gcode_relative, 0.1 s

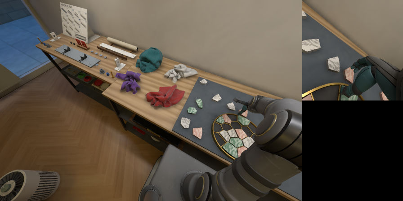R 548 -98 72, 2 -1 -100, 93 -37 2, 54, tips 13 6 105, 18 73 105, 3 72 105. Base. Camera 1 195 635, 49 29 -82, 51 -86 0

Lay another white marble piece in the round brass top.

G91 G1 X7.9 Y7.8 Z-2.2 A0.2 B-0.2 C-7.2 S54.2
